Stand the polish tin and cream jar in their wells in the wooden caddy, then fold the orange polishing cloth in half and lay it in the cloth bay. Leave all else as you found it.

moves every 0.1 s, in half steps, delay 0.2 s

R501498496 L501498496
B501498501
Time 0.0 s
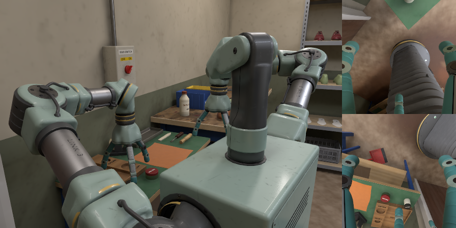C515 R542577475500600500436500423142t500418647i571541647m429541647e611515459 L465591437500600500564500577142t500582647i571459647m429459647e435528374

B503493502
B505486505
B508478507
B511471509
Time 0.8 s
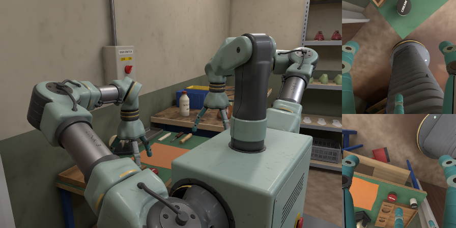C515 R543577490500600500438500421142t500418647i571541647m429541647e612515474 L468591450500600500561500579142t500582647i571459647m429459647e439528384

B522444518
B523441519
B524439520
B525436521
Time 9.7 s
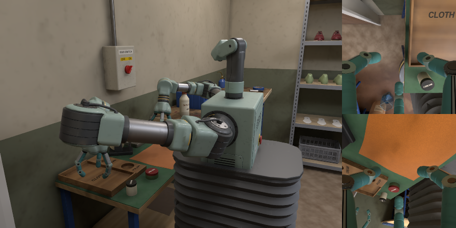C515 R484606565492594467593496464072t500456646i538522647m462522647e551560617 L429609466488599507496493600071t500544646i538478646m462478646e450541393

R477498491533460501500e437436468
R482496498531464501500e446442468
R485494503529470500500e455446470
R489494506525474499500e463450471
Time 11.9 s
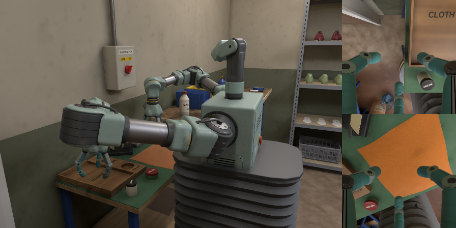C515 R477606563500600500600500504072t500456646i538522647m462522647e532539606 L430609466488599507496493600071t500544646i538478646m462478646e450541393

R501534367
R503534365
R503534365
R503534367
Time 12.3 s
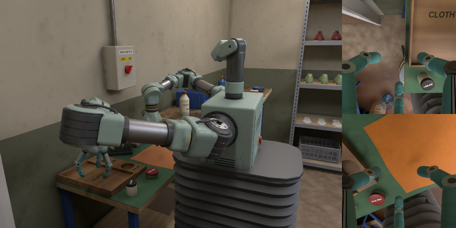C515 R477612544500600501600500505072t500456646i538522647m462522647e519542598 L429609466488599507496493600071t500544646i538478646m462478646e450541393

R502532371
R502528388
R503522411
R504512444
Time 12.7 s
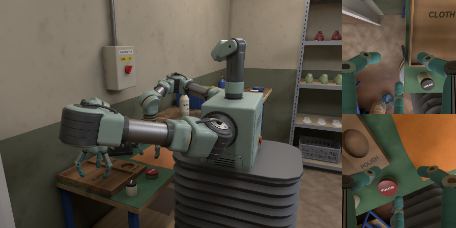C515 R476618519500600501600500504072t500456646i538522647m462522647e502547581 L429609466488599507496493600071t500544646i538478646m462478646e450541393

hold
R502500492
hold
hold
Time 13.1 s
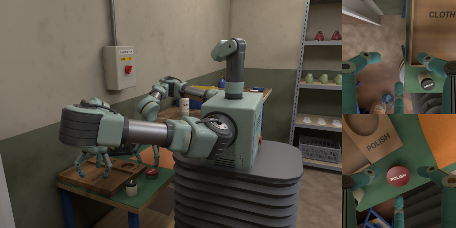C515 R476620510500600501600500504072t500456646i538522647m462522647e498549576 L429609466488599507496493600071t500544646i538478646m462478646e450541393

hold
hold
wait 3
R507510495
R511526488
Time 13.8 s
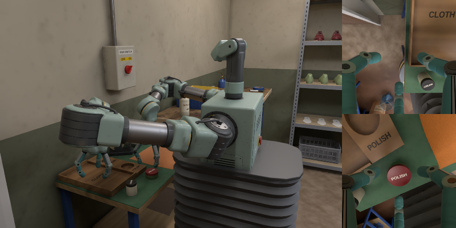C515 R476621510500600500600500504072t500456646i538522647m462522647e498549575 L429609466488599507496493600071t500544646i538478646m462478646e450541393

R514538485
R511544488
R508542493
R505538497
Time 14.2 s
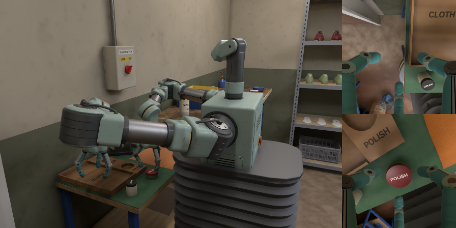C515 R477626508500600500600500504072t500456646i538522647m462522647e496553574 L429609466488599507496493600071t500544646i538478646m462478646e450541393

R504526499
hold
hold
Rt500504500i496498500m504498500
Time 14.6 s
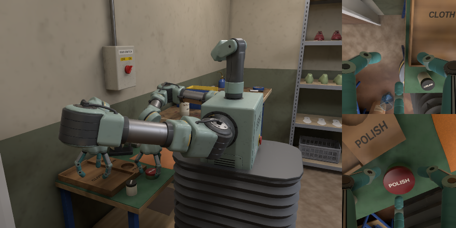C515 R478631507500600500600500504072t500456646i538522647m462522647e495557573 L429609466488599507496493600071t500544646i538478646m462478646e450541393

Rt500505500
Rt500505500i496497500m504498500
Rt500505500i496497500m504498500
Rt500505500i496497500m504497500
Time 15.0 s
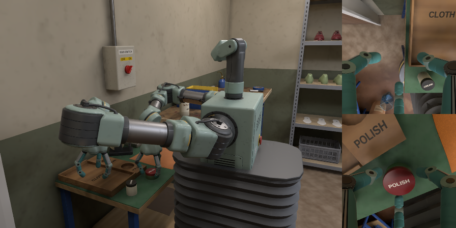C515 R478631507500600500600500504065t500460646i535521647m465520647e495557573 L429609466488599507496493600071t500544646i538478646m462478646e450541393

Rt500505500i496498500m504497500
Rt500505500i495498500m504497500
Rt500499500i495498500m505498500
Rt500501500i499499500m502500500
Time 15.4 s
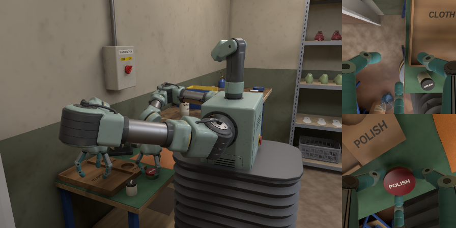C515 R478631507500600500600500504055t500465647i531518647m469517647e495557573 L429609466488599507496493600071t500544646i538478646m462478646e450541393

Rt500506498i493495497m508496497
Rt500513496i487492495m513493495
Rt500515495i482490493m517490493
Rt500514496m516491494
Ri483490494
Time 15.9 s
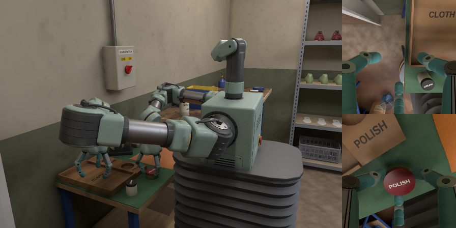C515 R478631507500600500600500504052t500466646i530517646m471516646e495557573 L429609466488599507496493600071t500544646i538478646m462478646e450541393

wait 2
R502476500
R500454502
R490428506498502502500
R477418513
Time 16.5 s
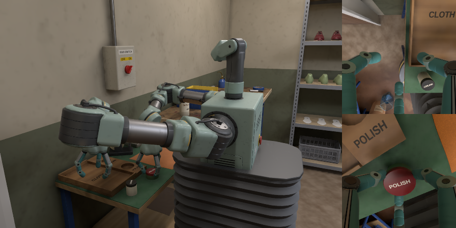C515 R478630507500600500600500504051t500467646i530517646m471516646e496555574 L429609466488599507496493600071t500544646i538478646m462478646e450541393

R446432529
R420458546500500500500
R400480556
R394494561
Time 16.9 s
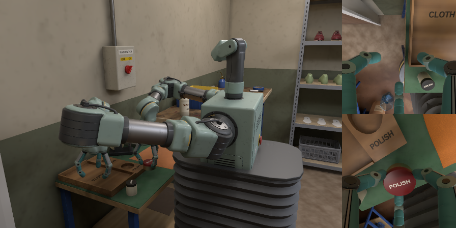C515 R472619510500600499600500504051t500467646i530517646m471516646e498548575 L429609466488599507496493600071t500544646i538478646m462478646e450541393

R402502556
R418512547
R441524534
R462532524
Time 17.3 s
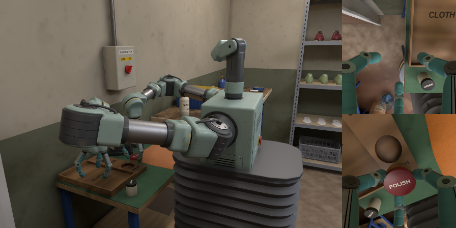C515 R457618518500600499600500504051t500467646i530517646m471516646e498547575 L429609466488599507496493600071t500544646i538478646m462478646e450541393

R480526514
R492514507
hold
hold
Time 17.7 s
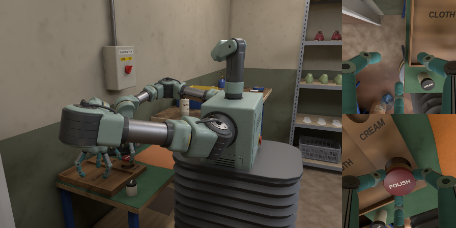C515 R449623523500600499600500504051t500467646i530517646m471516646e496551574 L429609466488599507496493600071t500544646i538478646m462478646e450541393

hold
R502498500
R502500502
R500502502
R500504502500498500500
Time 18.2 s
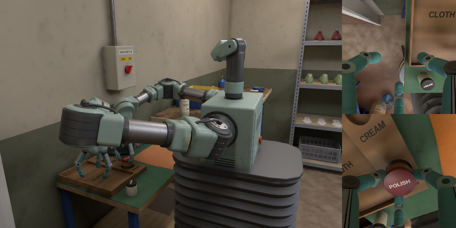C515 R448623523500600500600500504051t500467646i530517646m471516646e496551574 L429609466488599507496493600071t500544646i538478646m462478646e450541393

R500506502
R502508502
R503510503
R504512501
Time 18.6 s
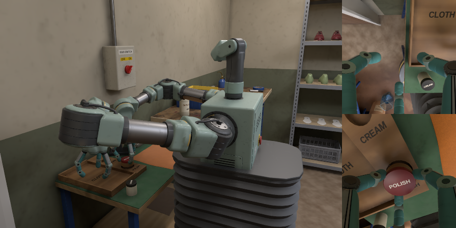C515 R448624523500600500600500505051t500467646i530517646m471516646e496552574 L429609466488599507496493600071t500544646i538478646m462478646e450541393

R504512501
R502512500
R502512500
R502512500
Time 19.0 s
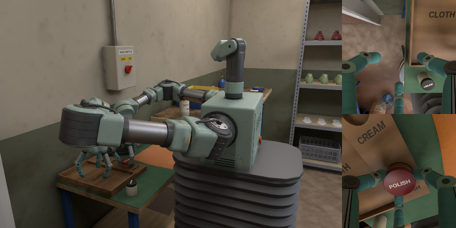C515 R448627524500600500600500505051t500467646i530517646m471516646e496554574 L429609466488599507496493600071t500544646i538478646m462478646e450541393

R502512500
hold
hold
hold
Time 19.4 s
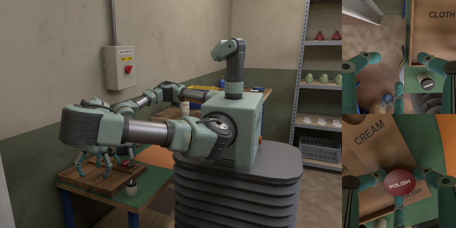C515 R448629524500600500600500505051t500467646i530517646m471516646e496555574 L429609466488599507496493600071t500544646i538478646m462478646e450541393

Rt500509497i488492496m511493496
Rt500503499i496498499m503498499
Rt500499500i501500500m499500500
Rt500498500i502501500m498501500
Rt500497500i503502500m498502500
Rt500496500i504502500m496502500
Rt500494500i504502500m495503500
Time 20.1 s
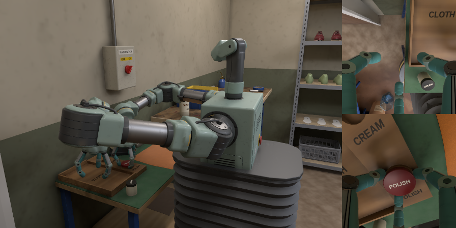C515 R448629524500600500600500505056t500465646i532518646m469517646e496555574 L429609466488599507496493600071t500544646i538478646m462478646e450541393

hold
R504498501i502501500
hold
R504492501 L506498501t500495500i496502500m504502500
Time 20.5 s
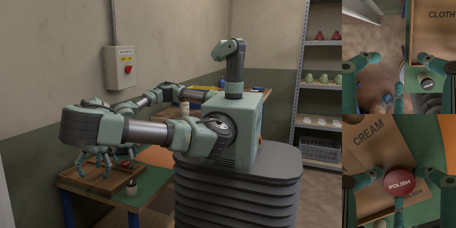C515 R448630524500600500600500505066t500459646i536521646m464520646e496555574 L429609466488599507496493600071t500544646i538478646m462478646e450541393

R502472500 L515502505
R505446505t500504500i496498500m504498500 L531506509t500495500m504502500
R522428521t500503500 L548510515t500495500i496502500m504502500
R542422542t500507499i490494498m509495498 L564512518t500499500i500500501m501500500
R567434568t500501500i498499500m502499500 L575516523t500493498i491505498m509506498
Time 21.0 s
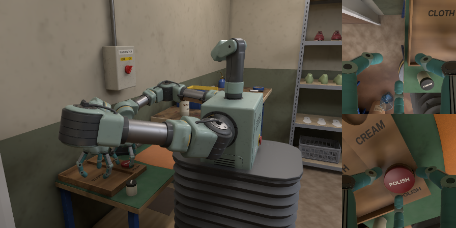C515 R448626524500600500600500505066t500459646i535520646m465520646e496553574 L431610466488599507496493600063t500539647i535480646m466480646e450541394

R583448586t500507499i493496498m508496498 L581518524t500499500i498501500m501501500
R593462596t500499501i503502501m498502501 L585520525t500493499i492505498m508505498
R595466599m497502501 L585520525t500502501i502499501m498498501
R595468599502500498500 L579518522
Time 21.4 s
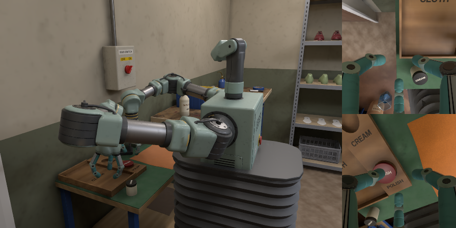C515 R458615535499600500600501505050t500466646i528516645m472516645e508544588 L443613470487599507496493600052t500534646i530483646m471483646e448542398

R592468594 L571516520
R580472581 L558514515
R564478563 L544510512m499500500
R538486539 L527506506
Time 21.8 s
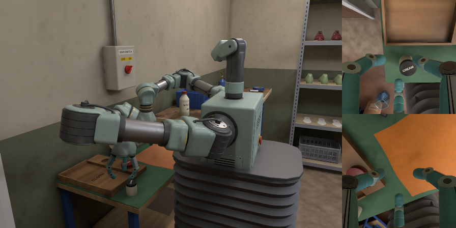C515 R471610549499600500600501505057t500463647i532518646m468518646e520541599 L454616473487599507496493600054t500535646i531482646m470482646e446543402

R518492518
hold
L502498498
hold
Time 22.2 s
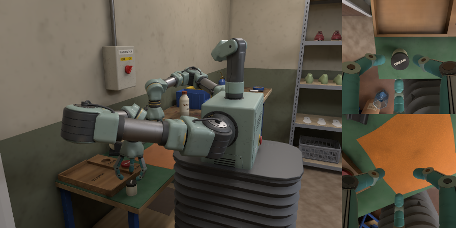C515 R480608557500600500600500505058t500463647i532519646m468519646e530540605 L460617475487599507496493600055t500536647i531482646m469482646e445544406

hold
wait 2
L502496502
hold
hold
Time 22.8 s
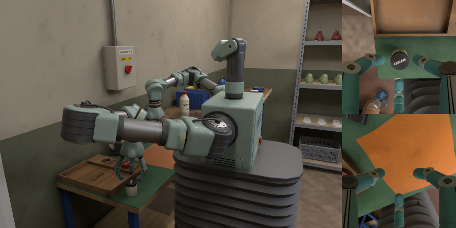C515 R480608557500600500600500505058t500463647i532519646m468519646e530540605 L460617475488599507496493600055t500536647i531482646m469482646e445544406

hold
L502500498
L504512499498498500500
L504526499
L504538501
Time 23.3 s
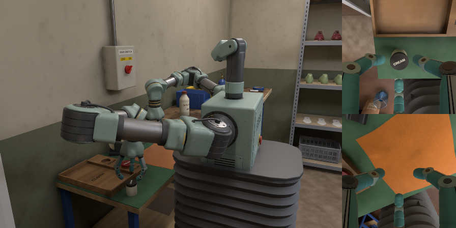C515 R479608557500600500600500505058t500463647i532519646m468519646e530540605 L460617475488599507496493600055t500536647i531482646m469482646e444544407

L504542501
L504542501
L504536499
L502524498
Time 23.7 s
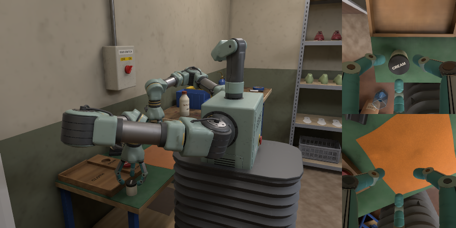C515 R479608557500600500600500505058t500463647i532519646m468519646e530540605 L460623475488599506495494600055t500536647i531482646m469482646e443548408

hold
hold
Lt500496500i497502500m503502500
Lt500495500i496502500m504502500
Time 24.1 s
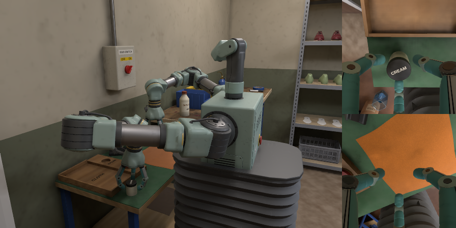C515 R479608557500600500600500505058t500463647i532519646m468519646e530540605 L461628475488599506495494600055t500536647i531482646m469482646e443551409

Lt500495500i496502500m504502500
Lt500495500i496502500m504502500
Lt500495500i496502500m504502500
Lt500495500i496502500m504503500
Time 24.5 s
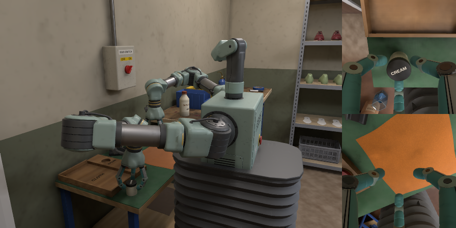C515 R479608557500600500600500505058t500463647i532519646m468519646e530540605 L461628475488599506495494600046t500531647i527484646m473484646e443551409

Lt500501500i496502500m504503500
Lt500501500i501500500m504503500
Lt500496499i496503499m503502499
Lt500490497i490506496m509505496
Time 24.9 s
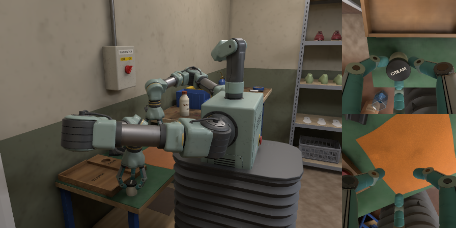C515 R480608557500600500600500505058t500463647i532519646m468519646e530540605 L461628475488599506495494600040t500529647i525485647m477487647e443551409

Lt500488496i487507495m511506495
hold
Lt500491497
Lm511506495
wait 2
L502474500
L500448502
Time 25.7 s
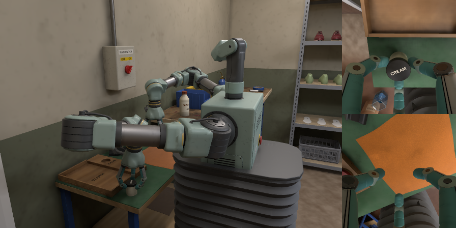C515 R479608557500600500600500505058t500463647i532519646m468519646e530540605 L461628475488599506495494600037t500526646i524486646m478487646e443551409

L490424516
L480416536502502502500
L461436567t500489496i486508494m512507494
L443462592t500488495i484508493m514508493
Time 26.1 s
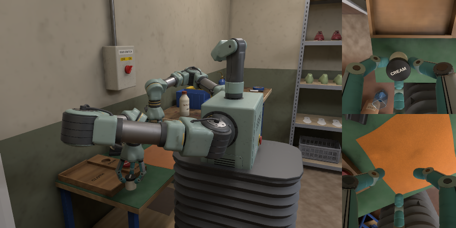C515 R479608557500600501600500505058t500463647i532519646m468519646e530540605 L460620476488599506495494600037t500526646i524486646m478487646e443547409

L431484610500500500500t500487495i483509492m515509493
L425494617
L425496619
L425496617
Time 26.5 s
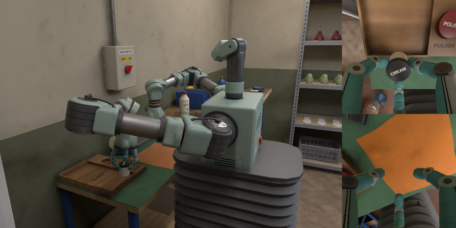C515 R479608557500600500600500505058t500463647i532519646m468519646e530540605 L449614494488599506496493600036t500526646i523486646m478487646e442542423

L425496617
L425496617
L425498617
L426500615
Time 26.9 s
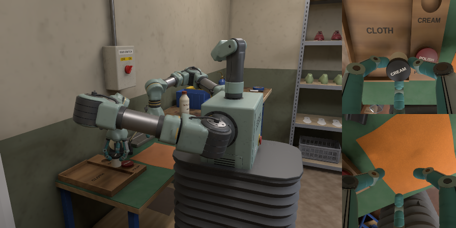C515 R480608557500600501600500505058t500463647i532519646m468519646e530540605 L438614511488599506496494600036t500526646i523486646m478487646e442543436

L432504606
L439510593
L454522570
L469532546m516508493
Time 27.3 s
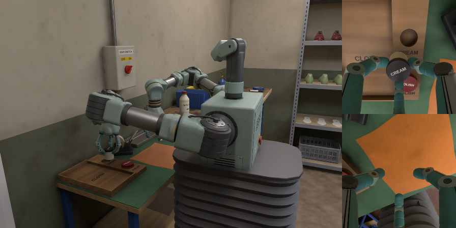C515 R480608557500600500600500505058t500463647i532519646m468519646e530540605 L426614530488599506496494600036t500526646i523486646m478487646e445546455

L483528523
hold
hold
hold
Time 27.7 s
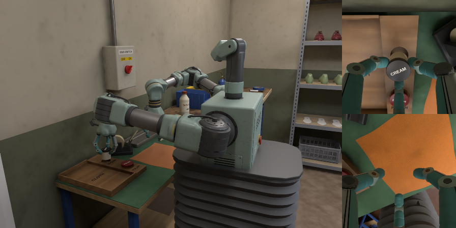C515 R480608557500600500600500505058t500463647i532519646m468519646e530540605 L421619538488599506496493600036t500526646i523486646m478487646e448551466

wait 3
L501496496
L501496494
hold
hold
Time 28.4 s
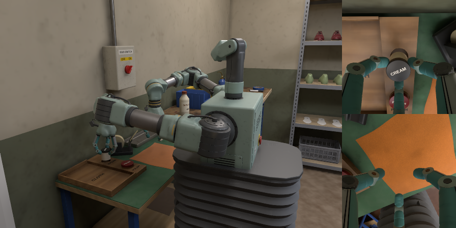C515 R480608557500600500600500505058t500463647i532519646m468519646e530540605 L420620538487599506496493600036t500526646i523486646m478487646e448552467

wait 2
L500498500
L498502502
L497504503
L497508503
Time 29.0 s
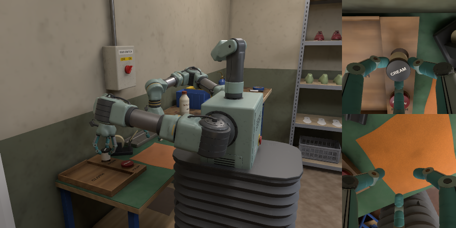C515 R480608557500600500600500505058t500463647i532519646m468519646e530540605 L420620538487599506496493600036t500526646i523486646m478487646e448552467

L500508502
L500510500
L500510498
L503512497
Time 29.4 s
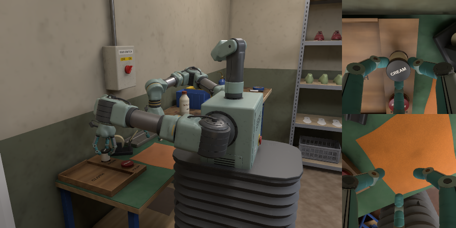C515 R480608557500600500600500505058t500463647i532519646m468519646e530540605 L420621539487599506496493600036t500526646i523486646m478487646e448553468

L503512497
L503512497t500487495i484509493m516507493
L501512496
L501512496
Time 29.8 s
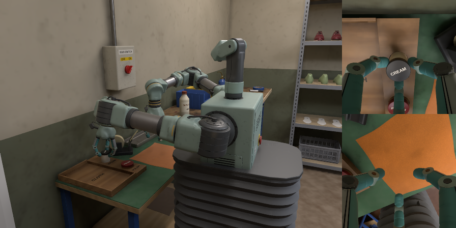C515 R480608557500600500600500505058t500463647i532519646m468519646e530540605 L420624539487599506496493600036t500526646i523486646m478487646e448555468

hold
hold
hold
Lt500492497i489506496m511505496
